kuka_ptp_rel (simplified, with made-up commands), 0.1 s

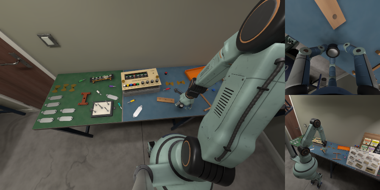R joints 20 27 137 7 13 50, 301 -115 47, -1 1 -100, 22 -98 -1, 32, tips 0 -22 146, 21 12 146, -22 12 146. Torso joints 318. Base. Head -5 60. Camera 35 204 713, 50 -4 -87, -9 -100 0

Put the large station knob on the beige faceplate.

PTP_REL {A1 -2.13, A2 -1.13, A3 -2.95, A4 -1.29, A5 3.97, A6 2.40}
GRIP(17.0)
